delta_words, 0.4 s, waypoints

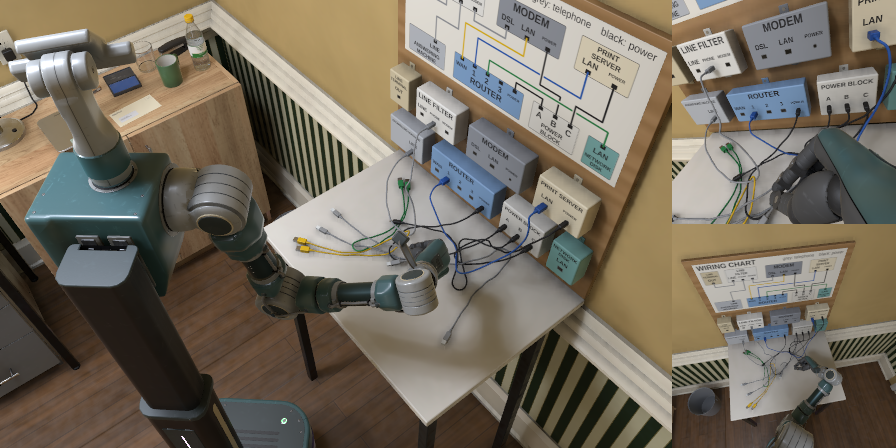R 91 1084 837, -38 64 67, 87 0 50, 0, tips 15 39 125, 17 50 125, 6 44 69, -10 40 61, -21 40 55. Base. Camera 1248, -6 76 65, 100 8 0

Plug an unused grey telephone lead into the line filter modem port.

R left 3 away 32 tipnear 1 ccw 17 tipright 1t500504499i500501500m500500504r500500504l500500504 B500500500
